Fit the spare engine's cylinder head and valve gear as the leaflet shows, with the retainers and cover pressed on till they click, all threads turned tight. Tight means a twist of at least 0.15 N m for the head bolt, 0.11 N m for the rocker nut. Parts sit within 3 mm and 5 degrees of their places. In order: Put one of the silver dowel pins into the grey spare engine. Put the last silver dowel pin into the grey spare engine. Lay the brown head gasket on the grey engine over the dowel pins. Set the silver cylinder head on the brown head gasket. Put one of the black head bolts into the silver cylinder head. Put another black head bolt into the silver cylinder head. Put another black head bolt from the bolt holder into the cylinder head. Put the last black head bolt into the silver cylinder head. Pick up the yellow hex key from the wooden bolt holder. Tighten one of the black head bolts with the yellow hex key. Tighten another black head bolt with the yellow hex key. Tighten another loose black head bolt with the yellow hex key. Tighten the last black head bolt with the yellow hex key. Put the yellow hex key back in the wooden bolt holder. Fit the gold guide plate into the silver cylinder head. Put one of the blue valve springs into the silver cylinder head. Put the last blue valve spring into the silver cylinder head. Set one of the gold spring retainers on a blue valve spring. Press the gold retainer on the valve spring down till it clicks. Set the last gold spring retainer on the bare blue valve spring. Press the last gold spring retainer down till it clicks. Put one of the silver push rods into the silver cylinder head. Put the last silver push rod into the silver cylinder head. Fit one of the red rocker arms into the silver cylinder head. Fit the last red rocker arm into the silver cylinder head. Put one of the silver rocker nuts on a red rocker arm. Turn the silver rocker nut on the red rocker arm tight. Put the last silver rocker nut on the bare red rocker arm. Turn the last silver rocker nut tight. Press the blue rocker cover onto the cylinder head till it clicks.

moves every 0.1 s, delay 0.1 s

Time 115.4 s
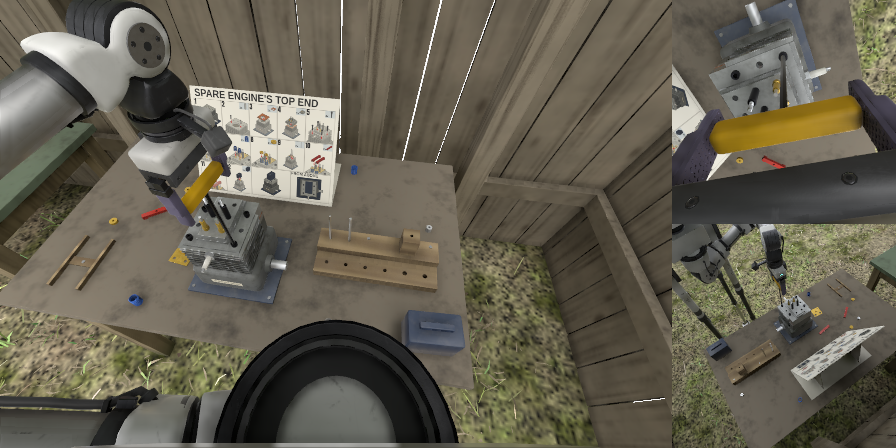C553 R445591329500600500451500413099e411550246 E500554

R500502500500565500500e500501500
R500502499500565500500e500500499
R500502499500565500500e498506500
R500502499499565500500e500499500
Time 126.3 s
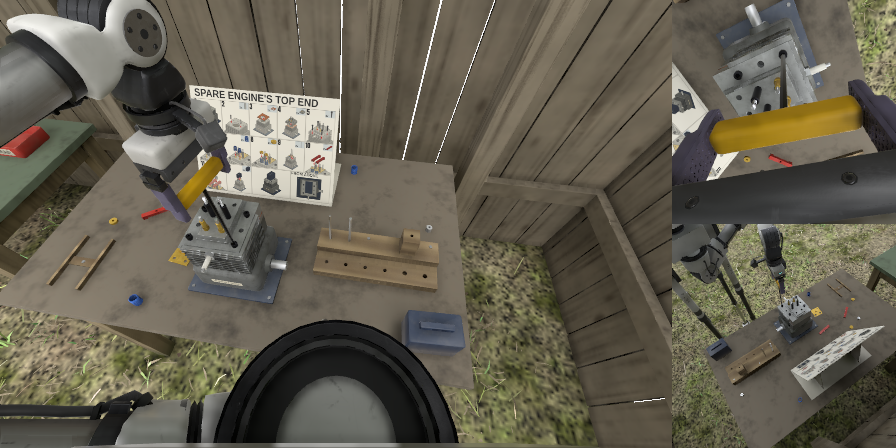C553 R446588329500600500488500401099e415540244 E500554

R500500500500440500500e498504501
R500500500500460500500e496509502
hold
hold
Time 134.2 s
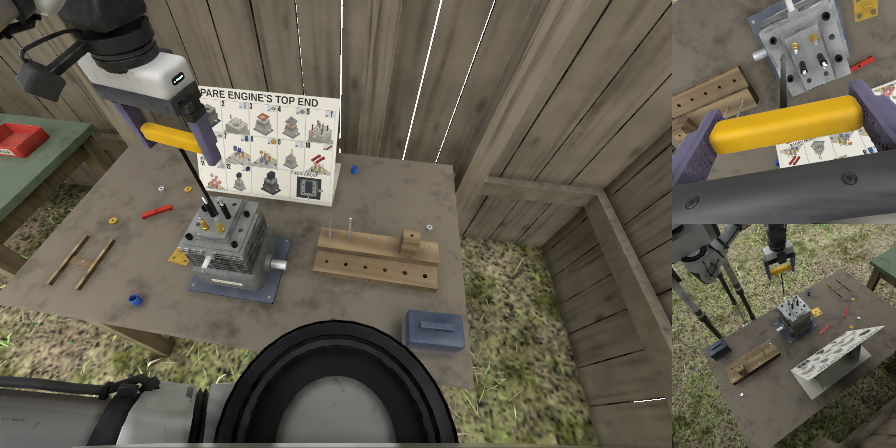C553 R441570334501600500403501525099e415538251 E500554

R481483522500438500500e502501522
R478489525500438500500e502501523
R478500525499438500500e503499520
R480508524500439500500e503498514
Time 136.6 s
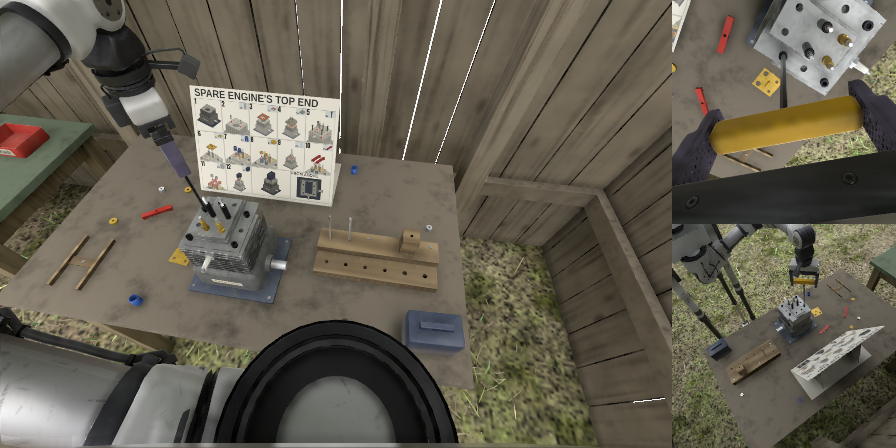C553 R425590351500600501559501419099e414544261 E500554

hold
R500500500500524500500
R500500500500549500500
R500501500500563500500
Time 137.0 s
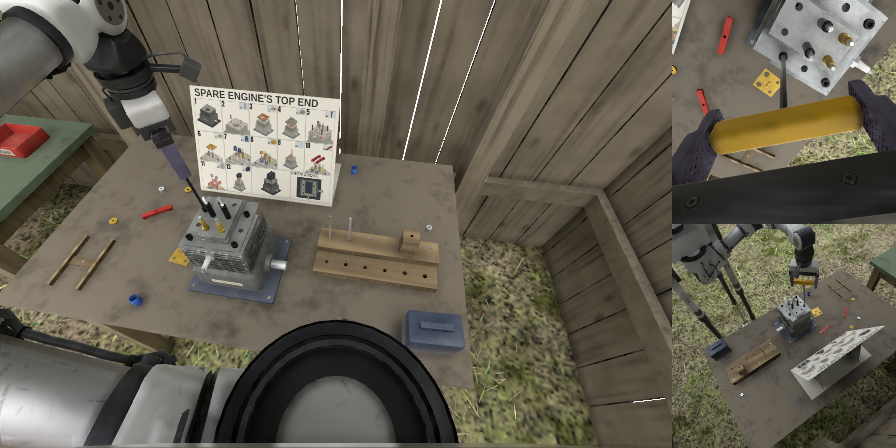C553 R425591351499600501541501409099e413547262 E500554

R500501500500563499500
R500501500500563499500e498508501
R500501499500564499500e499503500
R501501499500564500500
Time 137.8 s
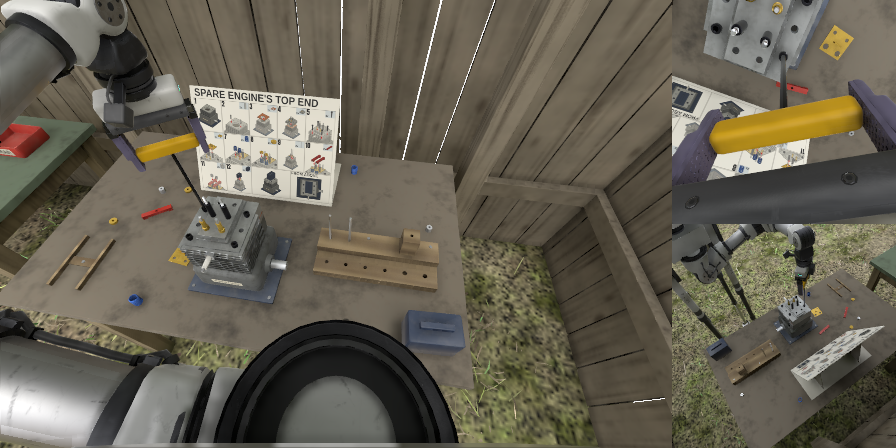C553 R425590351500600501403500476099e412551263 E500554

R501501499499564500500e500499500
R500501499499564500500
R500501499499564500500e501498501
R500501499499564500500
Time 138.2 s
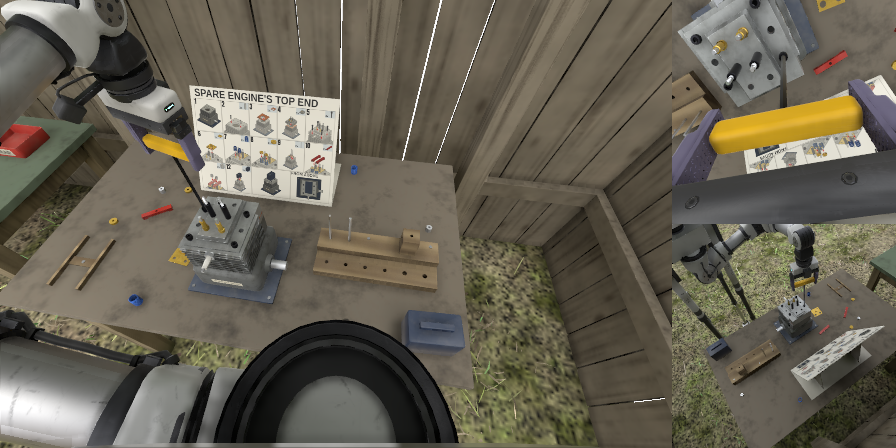C553 R425591351499600502420499559099e412551262 E500554

R500501499499563500500
R500501499499564500500e500500502
R500501499499564500500e501496501
R500501499499564500500
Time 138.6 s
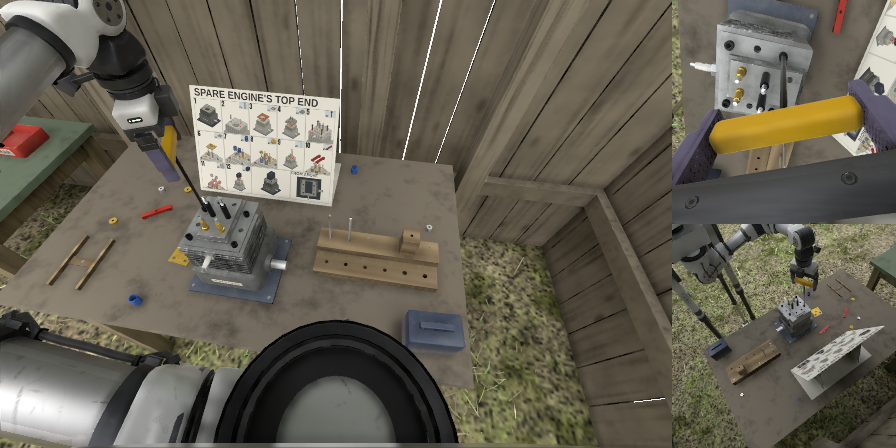C553 R425591351500600502494498600099e412551262 E500554

R500501499499564501500e501498502
R500501500499564501500
R500501499499563501500e500502503
R500501499499563501500
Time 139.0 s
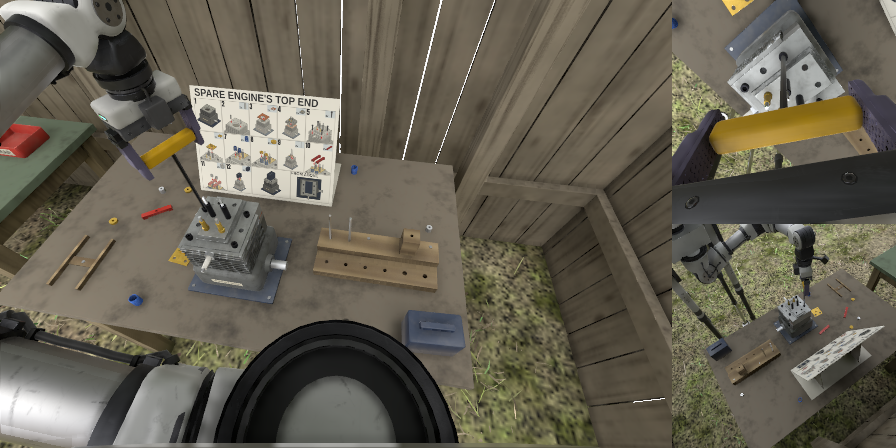C553 R425591351500600501573499568099e412552263 E500554

R499501499499560500500
R499501499499540500500
R499501500499517500500
R500501500
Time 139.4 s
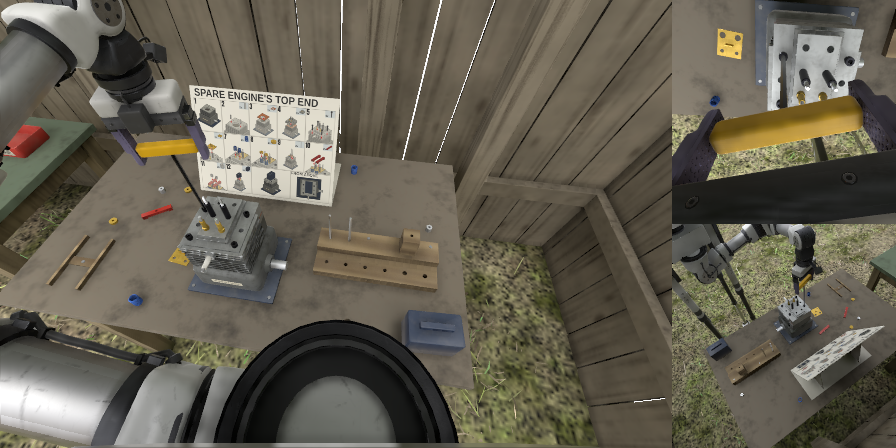C553 R425591351500600501600499508099e411555264 E500554

hold
hold
R500494499
R500487499499496500500
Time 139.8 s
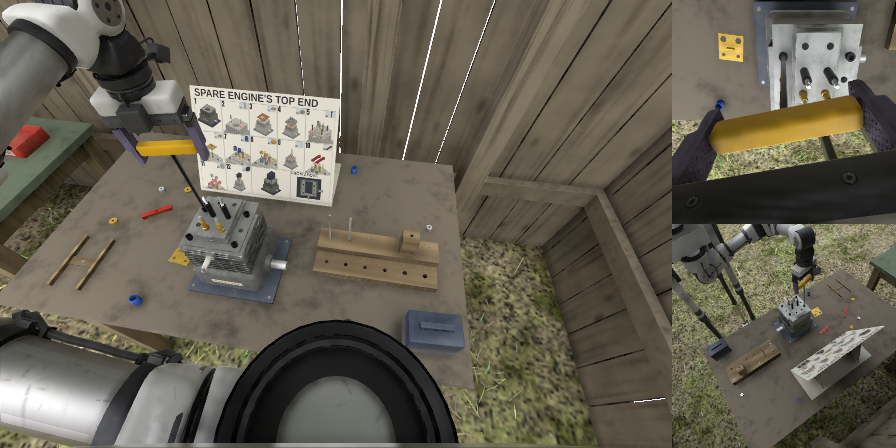C553 R425591351500600501600500507099e411555264 E500554

R500487499499475500500
R500494500500452500500
R500499501500438500500
R500500501500436500500
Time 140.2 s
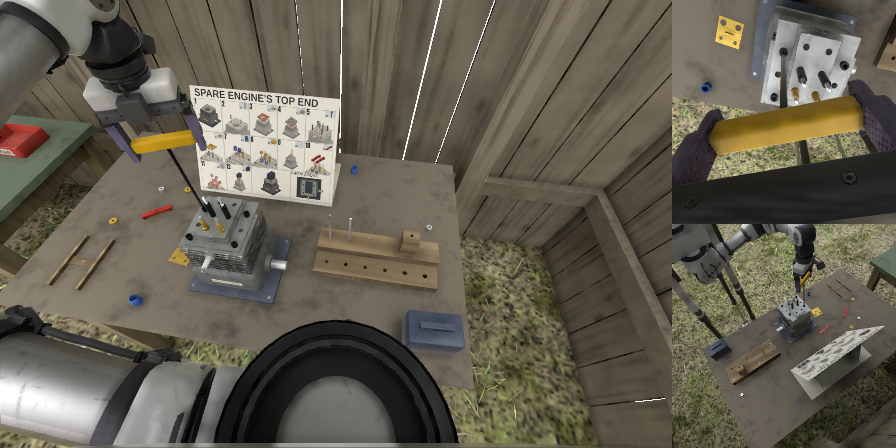C553 R425587351500600500588500547099e412550263 E500554

R500500500499436500500
R500500500500436500500e506480496
R500499500500436499500
R501499500500436499500
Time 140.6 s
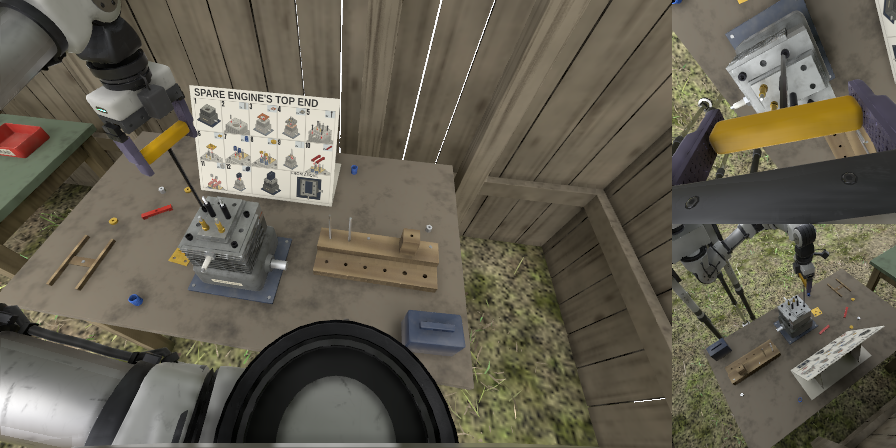C553 R425587351500600500530500595099e414545262 E500554

R501500500500436499500e504490498
R500500500499436500500e502496500
R500500500500436500500e501497500
R500500500500435500500e499501500
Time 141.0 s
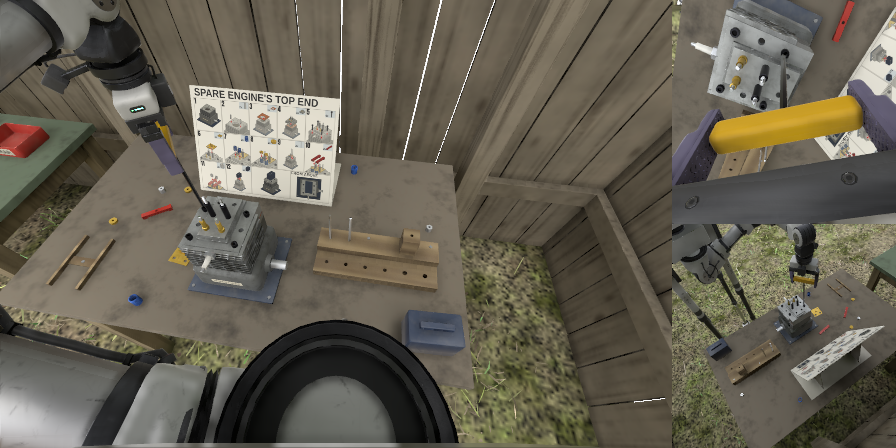C553 R425587351500600500436500577099e416540261 E500554

R500500500500435500500e500499500
R500500500499436499500e499504501
R500499500499436500500
R500500500500435500500e499502501
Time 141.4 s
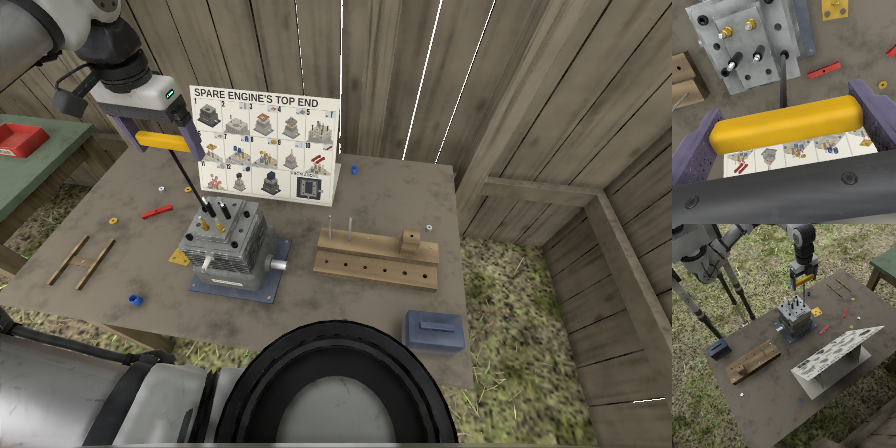C553 R425587351500600500400500500099e416540261 E500554

R500499500500435500500e500499500
R500501500500436499500e498504500
R500500500499436500500e501499500
R500500500499436500500e499503501
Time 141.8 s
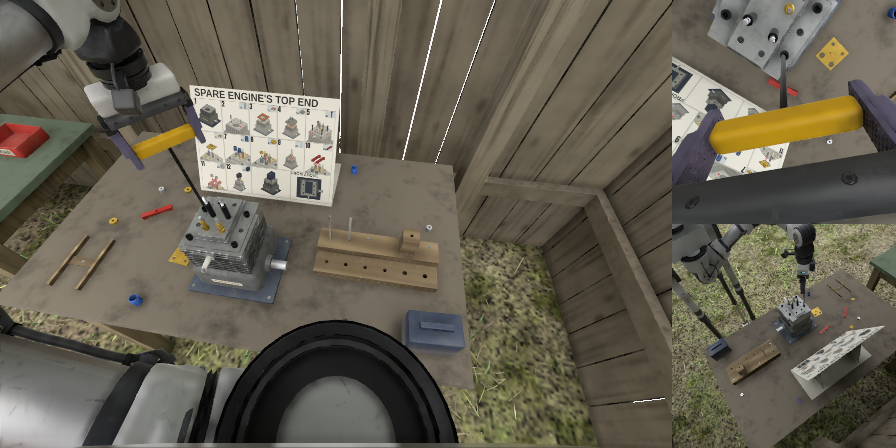C553 R425588351500600501437501422099e415540261 E500554

R500500500500435500500e500500500
R500500500500435500500e500498499
R500500500500435500500e500500500
R500500500499440499500
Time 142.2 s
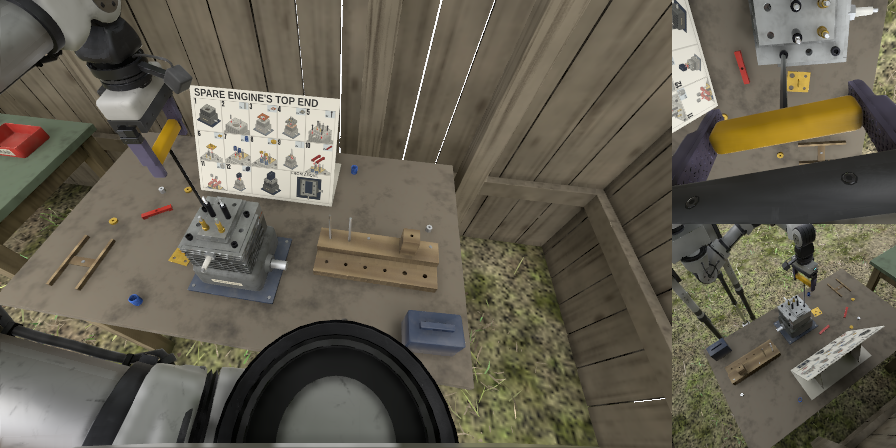C553 R425588351500600501521501402099e415540261 E500554

R500500500500460499500
R500499500500483500500
hold
hold
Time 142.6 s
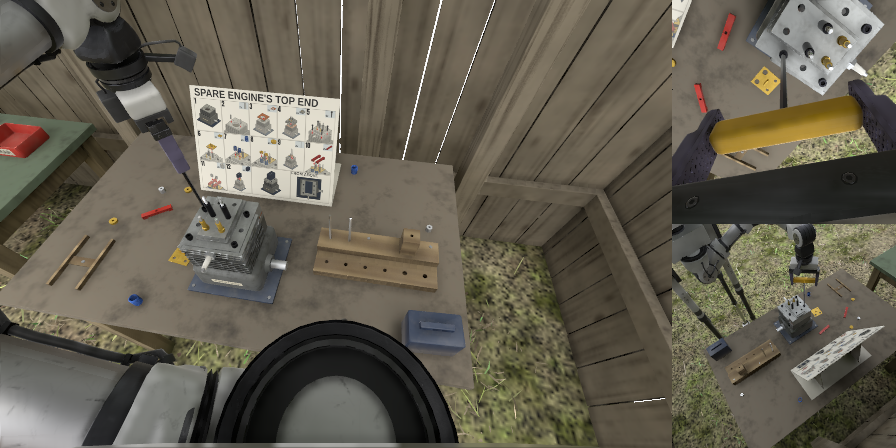C553 R425587351500600501563501422099e416539261 E500554

hold
R500503500
R499506500
R499509500
R499509500500504500500
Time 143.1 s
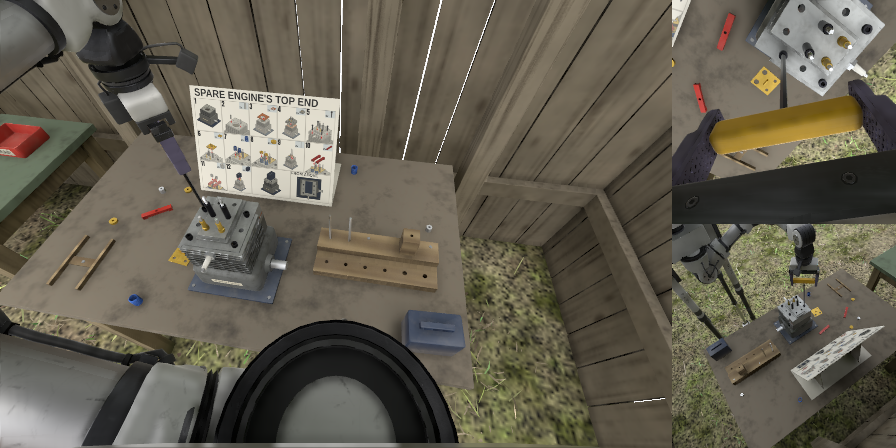C553 R425589351500600501563500422099e416540261 E500554

R500506499500524500500
R500503500500547500500
R500501500500561500500
R500502500500564500500
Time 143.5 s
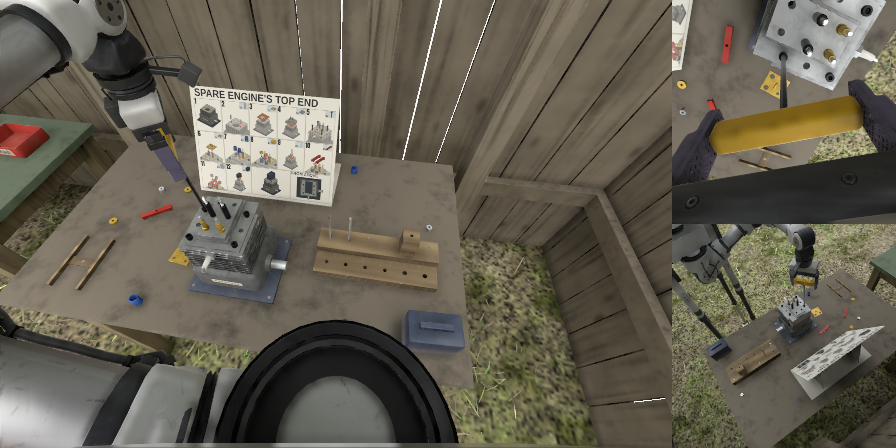C553 R425591351500600500526500403099e414544262 E500554

R500502499500564500500e493522503
R500502499500565500500
R499502499500565500500
R500502499500565500500e500501500
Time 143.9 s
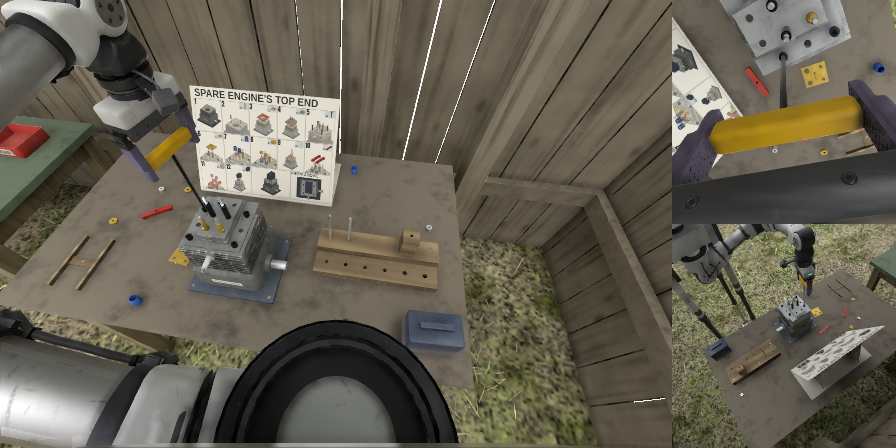C553 R425591351499600501442500419099e412551263 E500554

R500502499500564500500
R500502499499565500500e500500501
R500502500499565500500e501497501
R500502499499565500500
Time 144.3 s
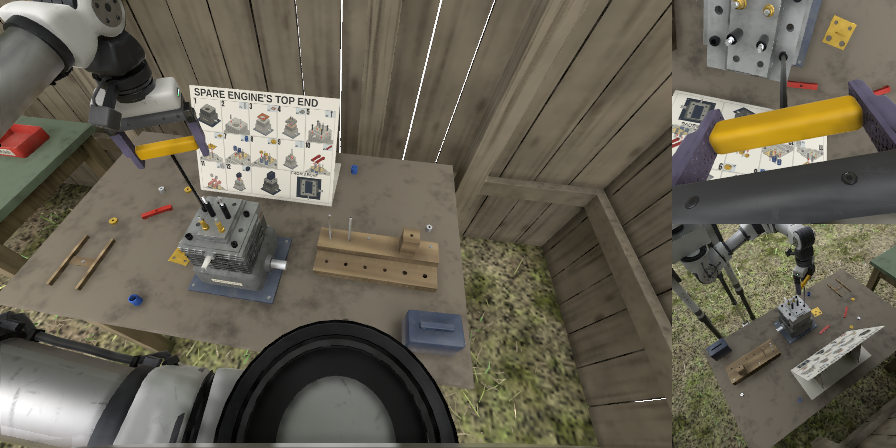C553 R425591351500600501400500493099e412551262 E500554

R500502499499564500500e500501501
R500502499499564501500e500499500
R500502499499564501500
R500502499499564501500e499505502
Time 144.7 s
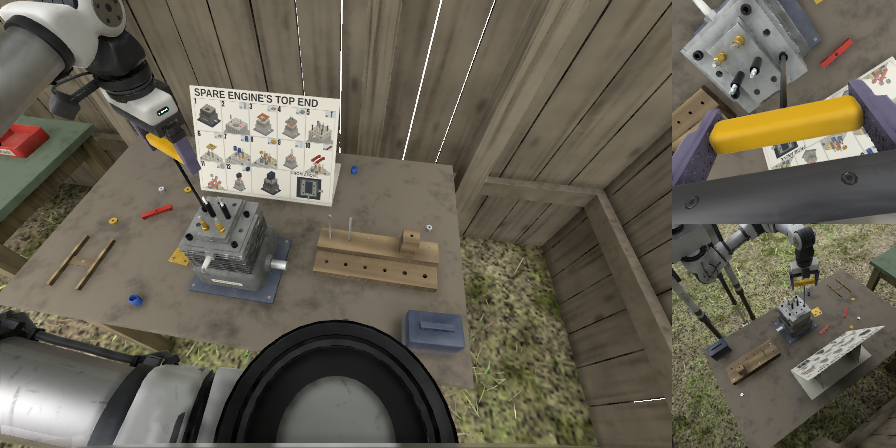C553 R425591351500600502431499573099e412551262 E500554

R499502499499565501500e501498501
R499502499499565501500
R499502499499564501500e500500500
R499502499499564501500e501496501
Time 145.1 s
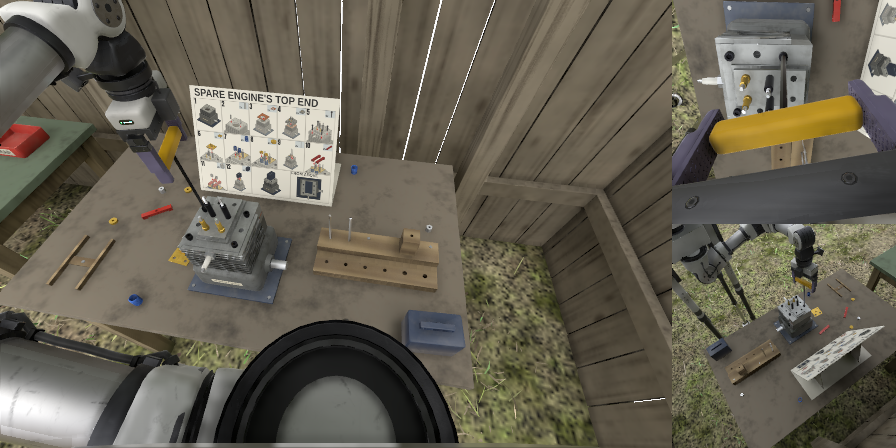C553 R425591351500600502513498599099e412552263 E500554

R499502499499564501500
R499502499500564501500e500502503
R499502499499564501500e501498501
R499502499500560501500
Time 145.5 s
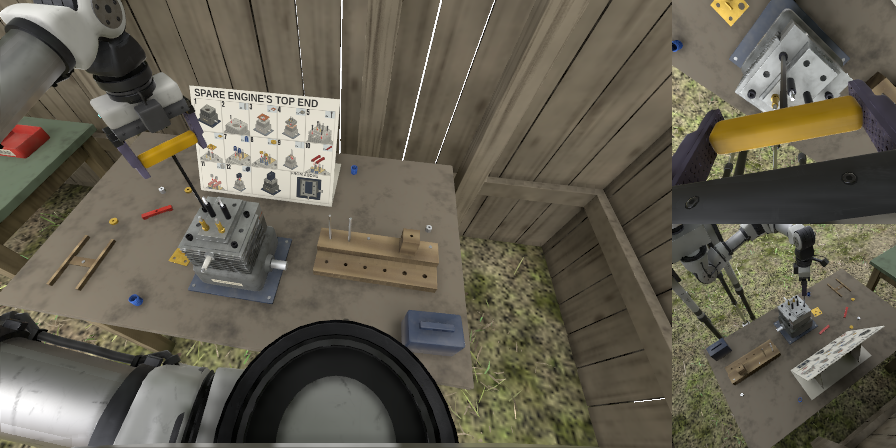C553 R425591351501600501585499553099e412551263 E500554

R499502499500540501500
R499502500499517501500
hold
hold
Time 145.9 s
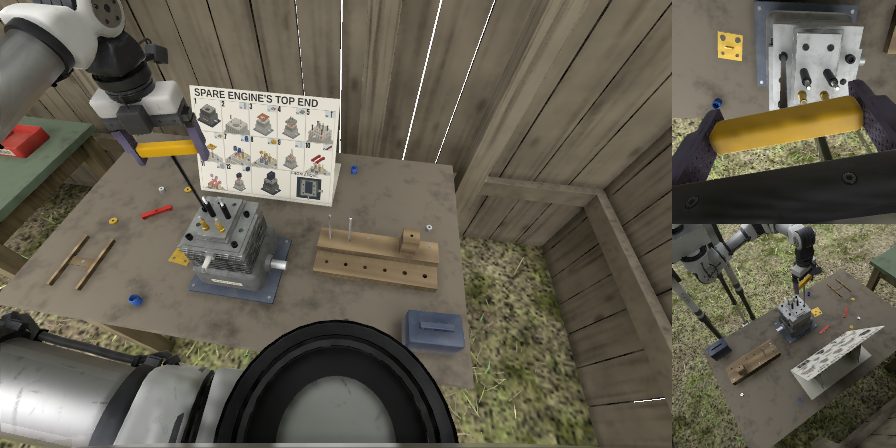C553 R425591351501600501600499509099e412552263 E500554

hold
R499494499
R499488499499495501500
R500488499499475501500
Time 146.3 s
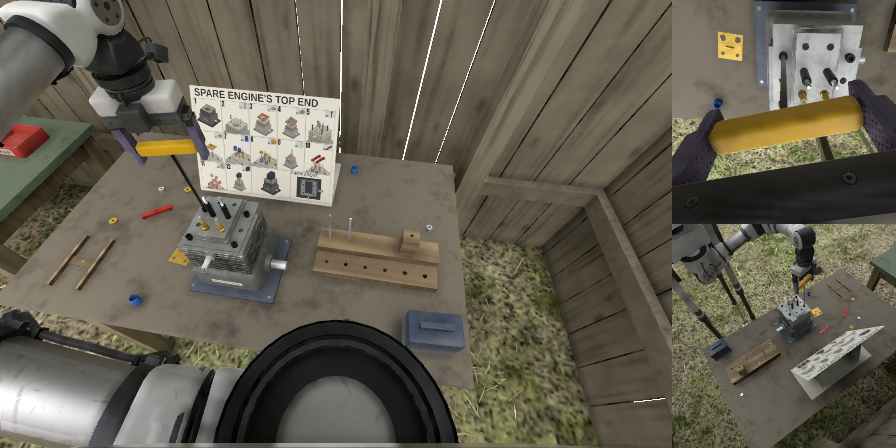C553 R425589351500600500599500511099e412551263 E500554

R501494500500453500500e505482498
R500499500500439500500
R500500500500436499500
R500500500500436499500
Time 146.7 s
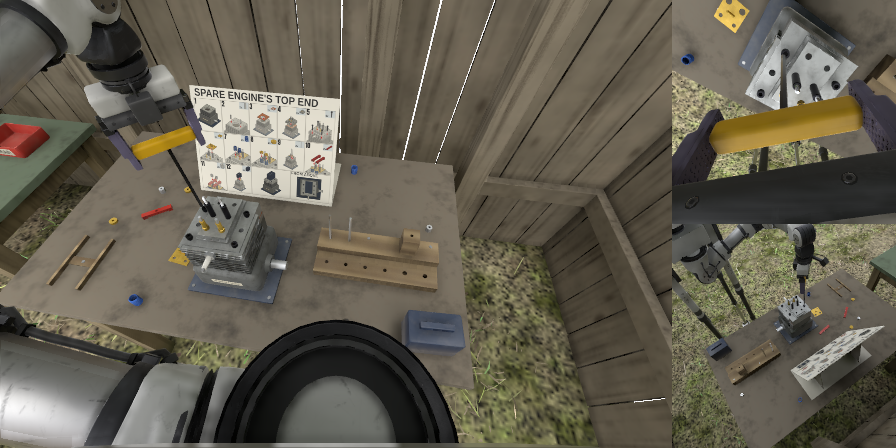C553 R425588351500600500574500567099e413546262 E500554

R500500501500436499500
R500500501500436500500e503491499
R501499500500435500500e502495499
R500500500499435500500e499502500
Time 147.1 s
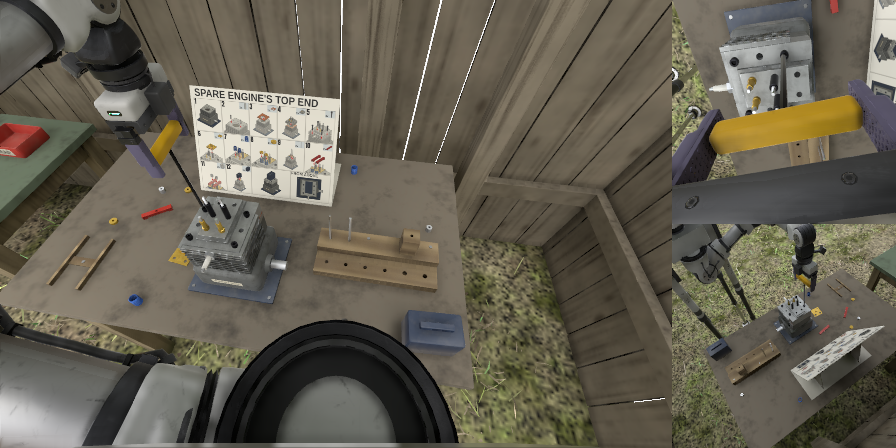C553 R425588351500600501484499599099e415541261 E500554

R500500500499436499500e500501500
R500500500500436499500e500500500
R500500500500436500500e500500499
R500500500500435500500
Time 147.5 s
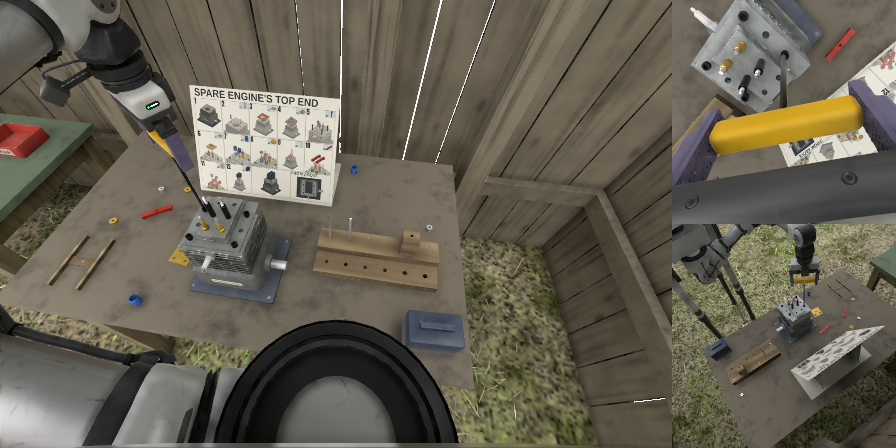C553 R425588351500600501413500550099e415541261 E500554

R500500500499435500500e500501501
R500500500499435500500e500501500
R500500500500436500500e498505501
R500500500500436500500
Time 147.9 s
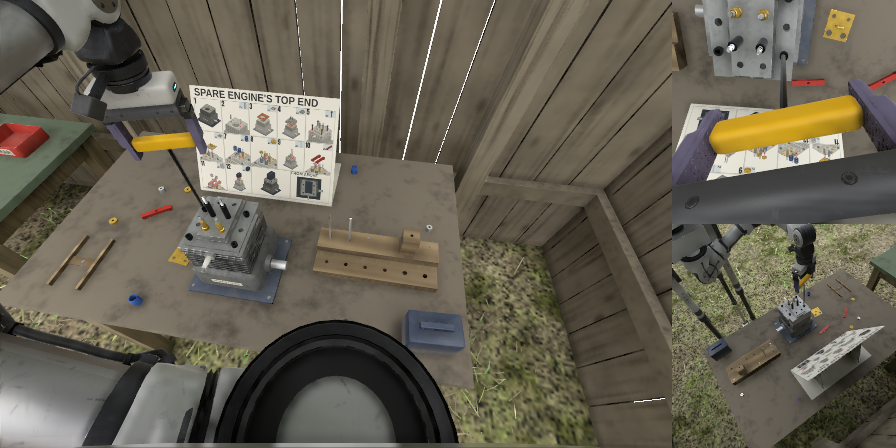C553 R425588351500600500407500464099e415540261 E500554

R500500499500436499500e499502500
R500500500500435499500e500500500
R500500500500435500500e498505501
R500500500499436500500e500500501
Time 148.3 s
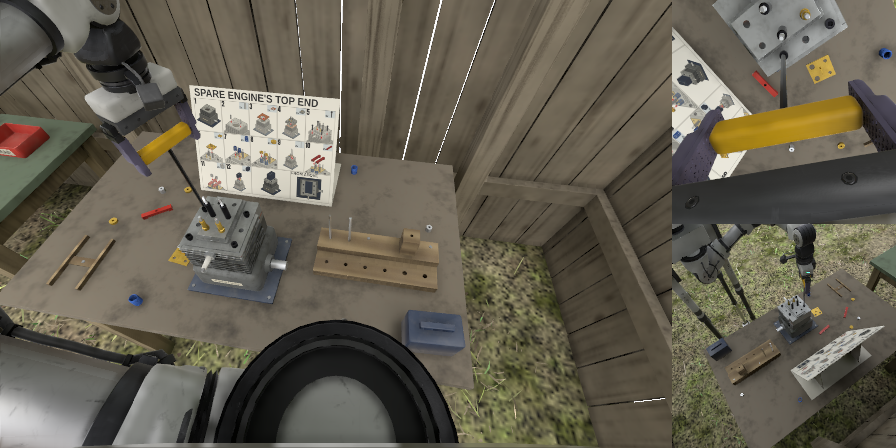C553 R425588351500600501469501405099e415541261 E500554

R500500500499436500500e501498500
R500500500499436499500e501498500
R500500500500439500500e502495499
R500499500500460500500
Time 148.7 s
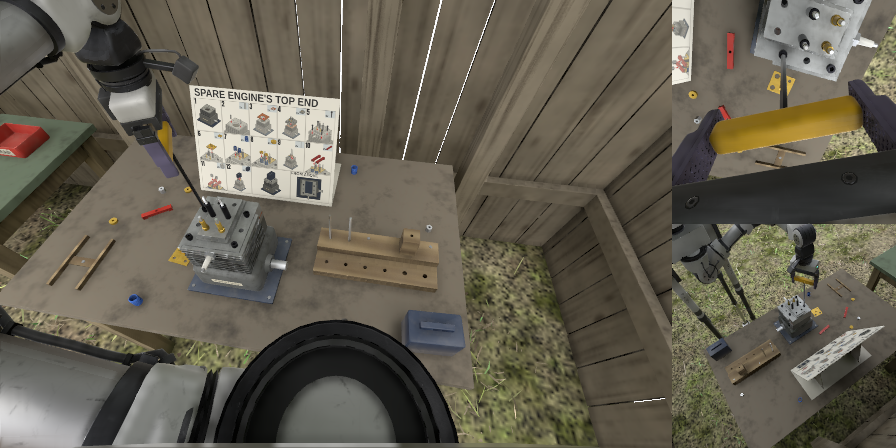C553 R425588351500600500552500415099e416540261 E500554

R500499500500483500500
hold
hold
R500503500500500500500
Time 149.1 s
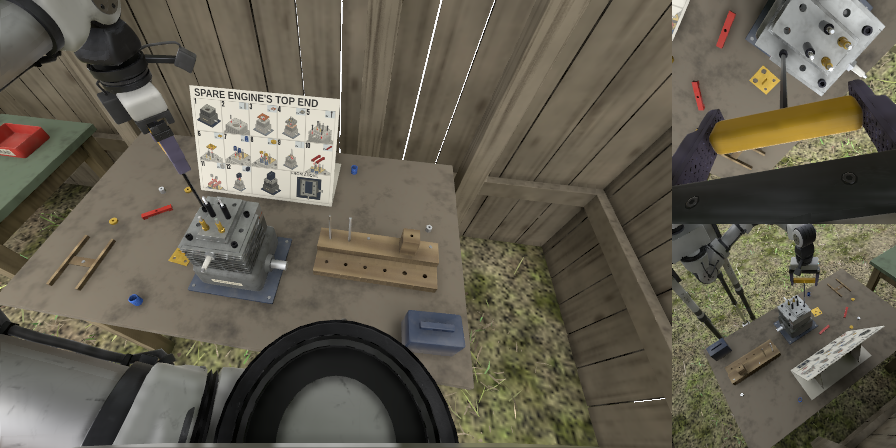C553 R424588351500600500565500424099e416539261 E500554

R501506500
R501508500
R500509500500504500500
R499506500500524500500
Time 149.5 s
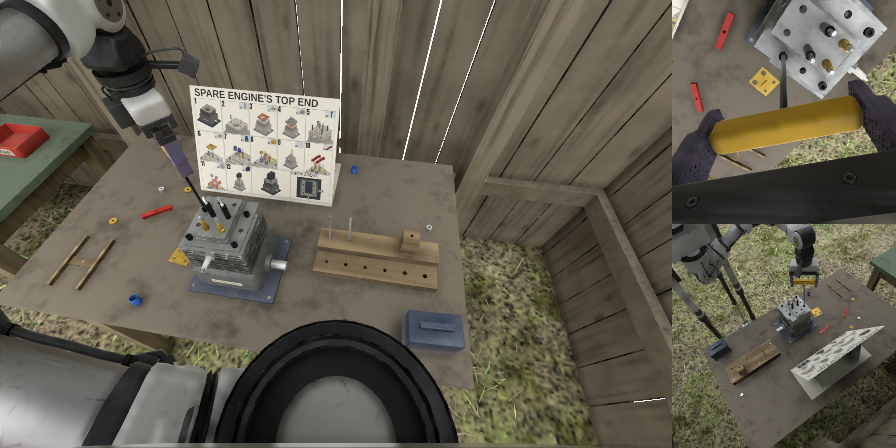C553 R425591351500600500563500423099e416540261 E500554

R499503500500547500500
R499502500500561500500
R500502499500565500500
R500502499500565500500
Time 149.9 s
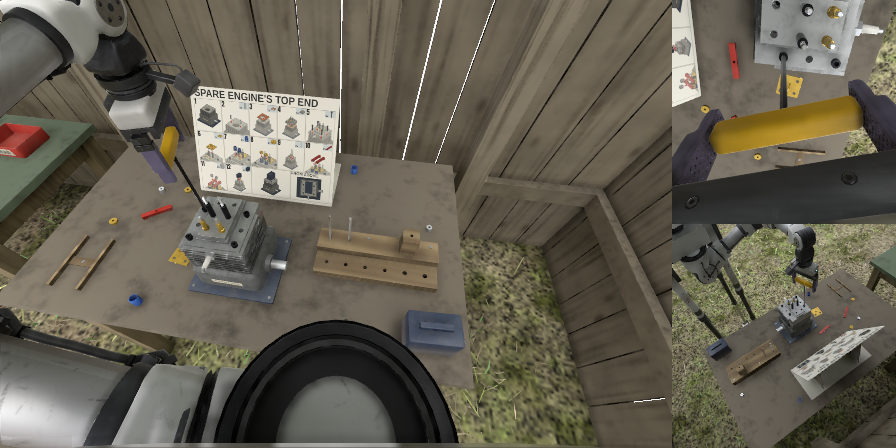C553 R425591351500600501496501400099e413546262 E500554

R500502499500565500500
R500502499500565500500
R500502499500565500500e498507502
R500502499500565500500e499503501
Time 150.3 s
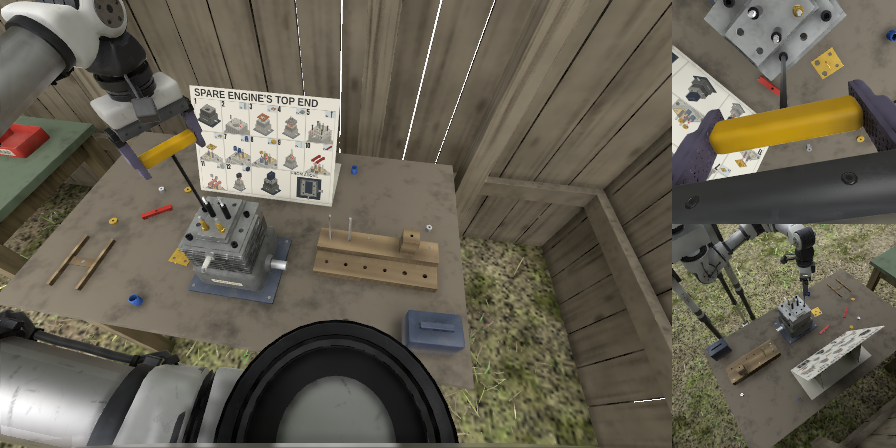C553 R425591351500600501420501440099e412551262 E500554

R500502500499565500500
R500502500499565500500e501499501
R500502499499565500500
R500502499500565500500e499503499
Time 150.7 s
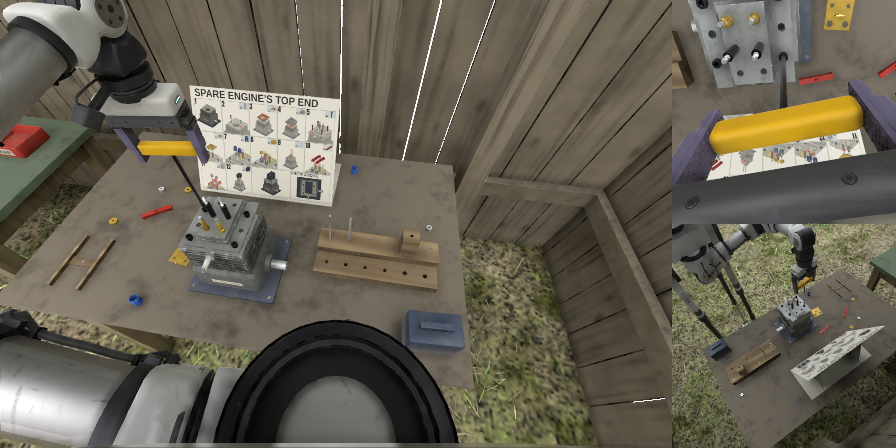C553 R425591351500600501403500524099e412551262 E500554

R500502499500565500500e500498500
R500502499499565500500
R500502499499565501500e499505501
R500502499499565501500e501499501
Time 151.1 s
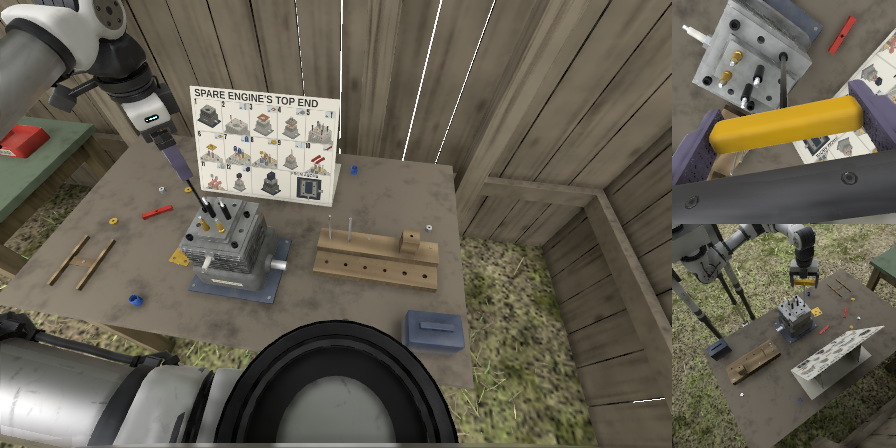C553 R425591351500600502458498591099e411552263 E500554

R499502499499565500500e501497500
R499502499499565500500
R500502499499565501500e501497502
R500502499499565501500
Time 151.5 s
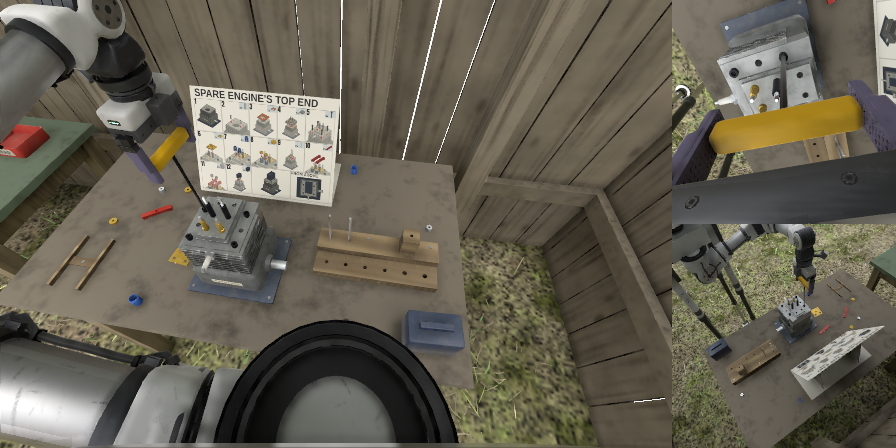C553 R425591351500600501544499590099e412552263 E500554

R500502499500564501500
R499502499499564501500
R499502499499561501500e498510504
R499502499499540501500
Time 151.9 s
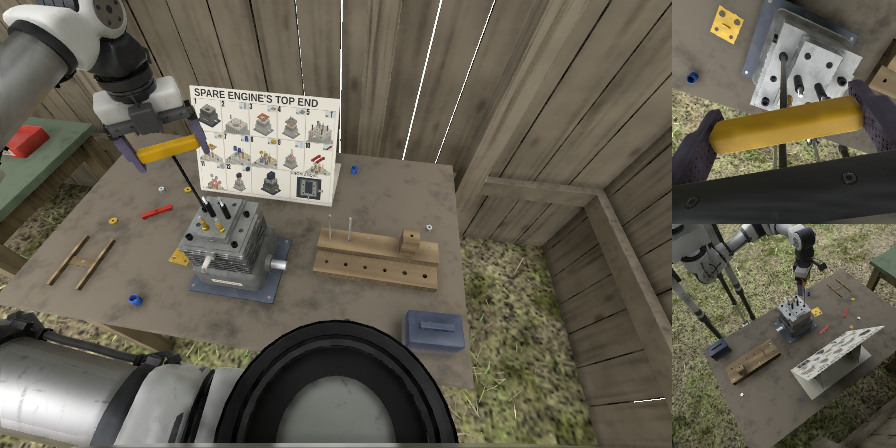C553 R425591351500600501597499525099e411555263 E500554

R499502499499517501500
hold
hold
R499495499499500500500e503487499
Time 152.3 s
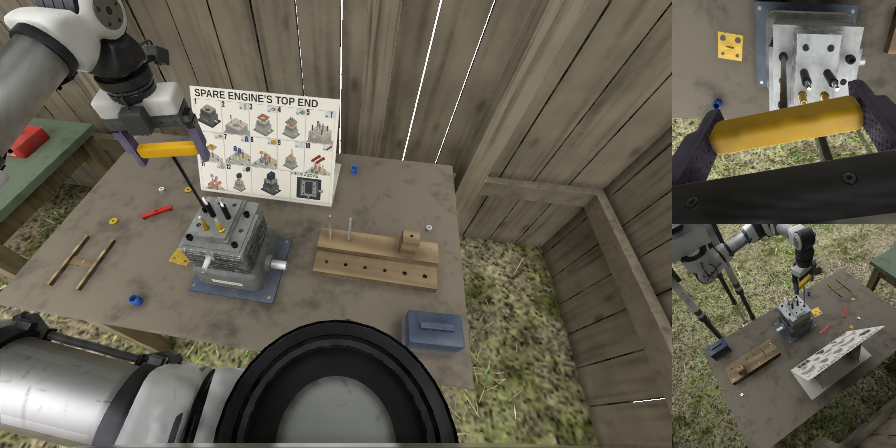C553 R425592351500600501600499510099e411556264 E500554

R499489499499496500500e506476497
R500488499499475501500e507474497
R500493500499452501500e506479497
R500499501500439500500
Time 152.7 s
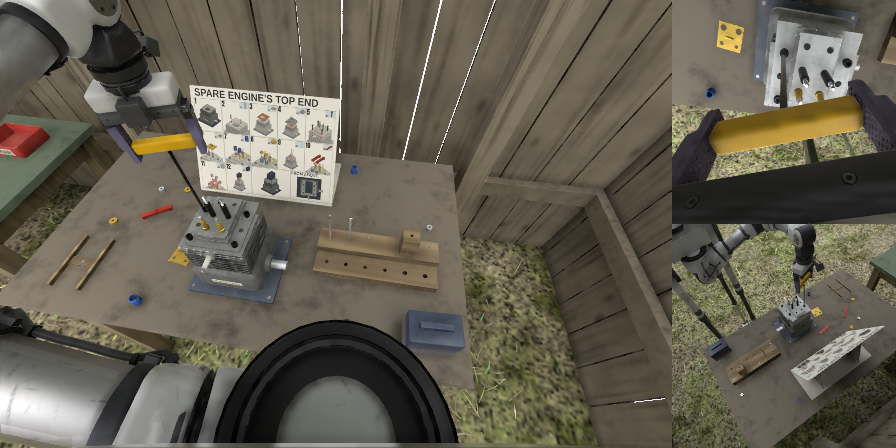C553 R425588351500600500592500540099e413547262 E500554

R500500501500436499500e503490497
R501500500500436499500
R501499500500436500500
R500500500499436500500
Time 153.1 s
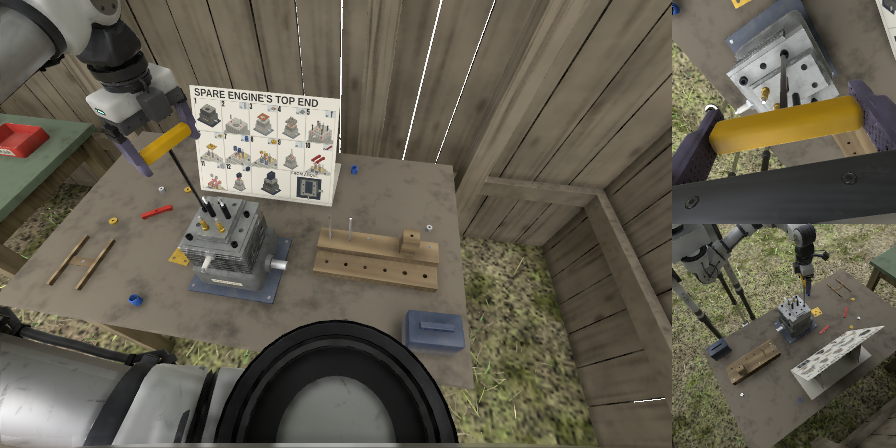C553 R425588351500600501527499596099e415542261 E500554

R500500500499436500500e504490499
R500500500500436499500e498504500
R500500500500436500500
R500500500500435500500e499503500
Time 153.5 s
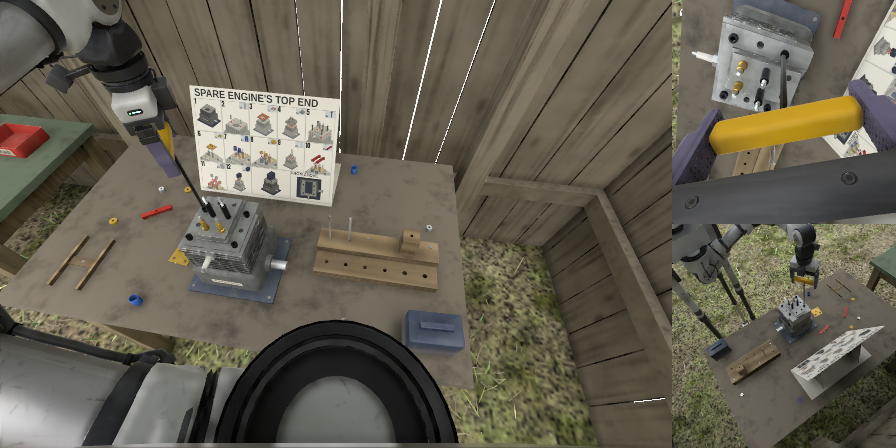C553 R425588351500600500443500582099e415541261 E500554

R500500500500435500500e500500500
R500500500500436499500e499502500
R500500500500436499500e500499500
R500500500499435500500e500501500
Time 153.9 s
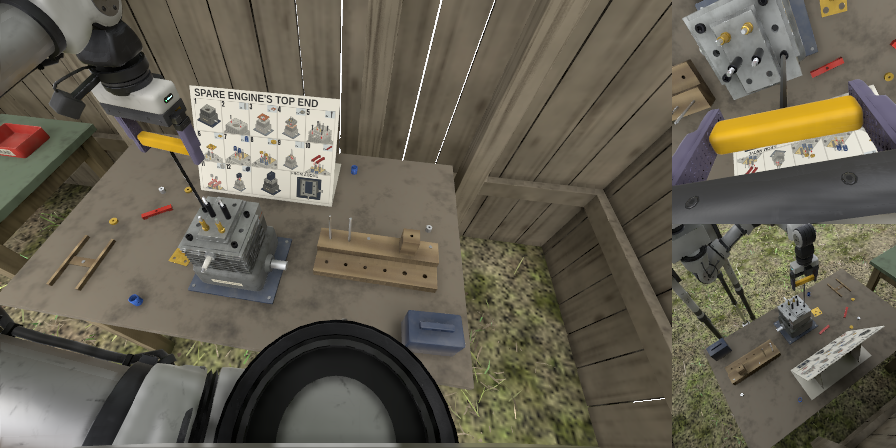C553 R425588351500600501400500508099e415541261 E500554

R500500500499435500500e500501501
R500500500499436500500e501498500
R500500500500436500500e499502500
R500500500500436500500
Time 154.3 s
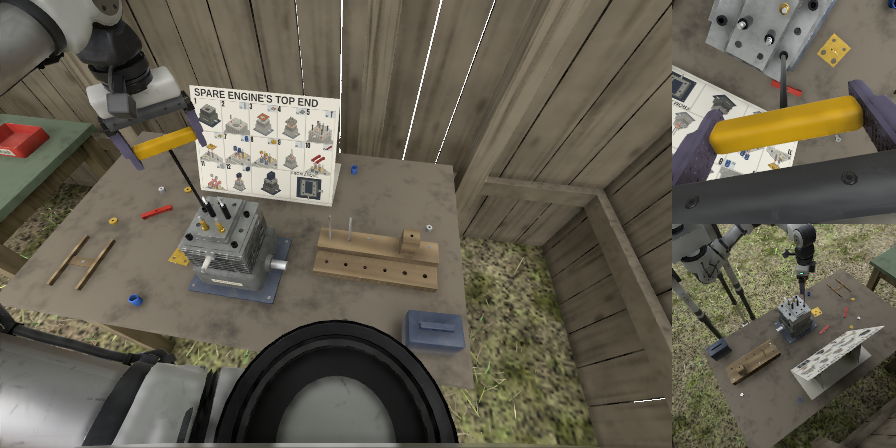C553 R425588351500600500431500428099e415541261 E500554

R500500500500435500500e499502500
R500499500500435500500e500500500
R500500500500436499500e499503500
R500500499499436499500e501498500
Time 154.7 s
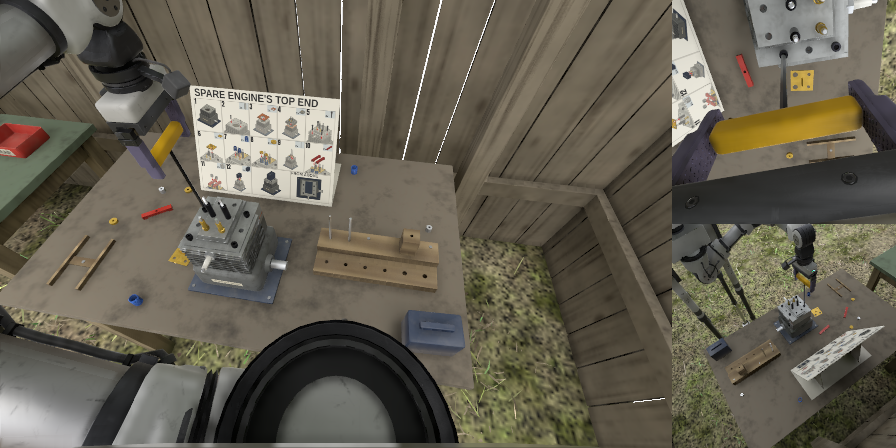C553 R425588351500600501513501401099e415541261 E500554

R500500499499439499500e500500500
R500499500500460500500
R500500500500483500500
R500500500
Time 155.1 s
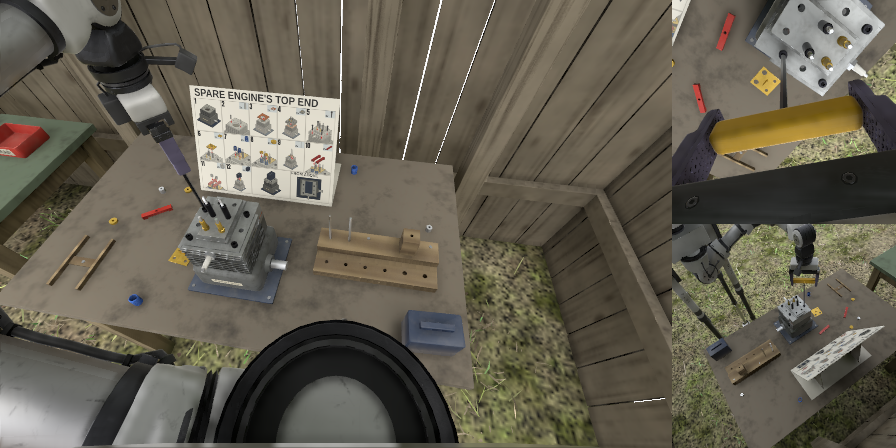C553 R425588351500600501565500424099e415540261 E500554

hold
hold
R500502501
R500505501
R500508501
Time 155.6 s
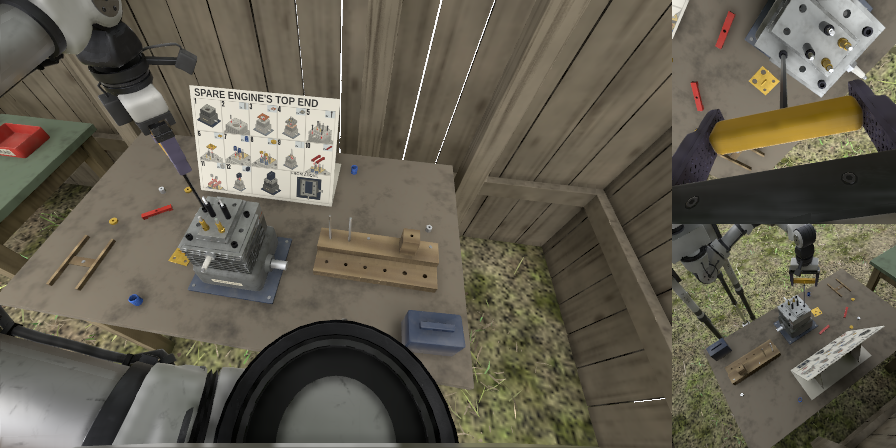C553 R425589351500600500565500424099e415540261 E500554

R500508500500504500500
R500506500500524500500
R499503500501547500500
R499502500501561500500e493520503
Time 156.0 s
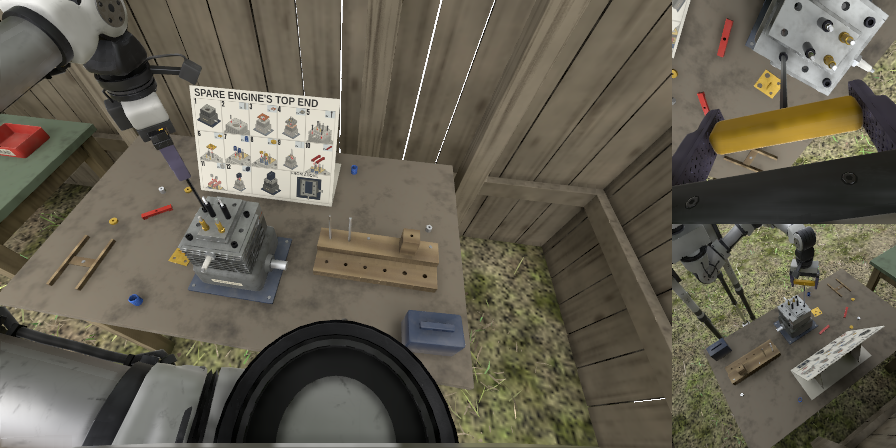C553 R425591351500600500539500408099e414544261 E500554

R499502500501565500500
R500502500501565501500
R500502500501565501500
R500502500500565500500e499505502
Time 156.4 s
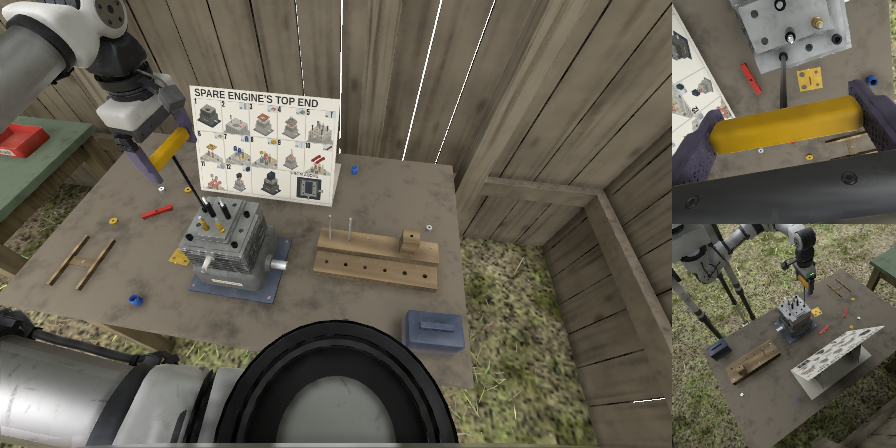C553 R425592351500600501453500412099e412550263 E500554

R499502500500565500500
R499502499500565500500e499504500
R500502499500565500500e500500499
R500502500500565500500e500499498
